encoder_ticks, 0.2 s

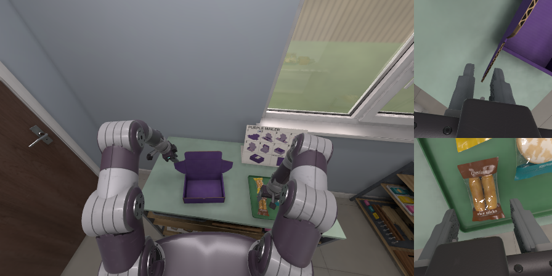R joints 27 41 26 107 -2 5 -14, 353 -342 89, 1 -1 -100, -20 -98 1, 68. L joints 6 31 19 91 30 31 -104, 534 178 245, 23 -24 -95, -94 -30 -15, 24. Torso joints 767. Base. Camera 26 -2 888, 73 -1 -69, -1 -100 0
2360,2518,2342,3264,2028,2109,1884,68,2113,2397,2263,3081,2389,2401,867,24,767,0,0,2048

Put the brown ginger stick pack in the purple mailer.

2360,2519,2341,3263,2029,2111,1883,68,2112,2397,2263,3081,2389,2400,867,24,767,0,0,2048
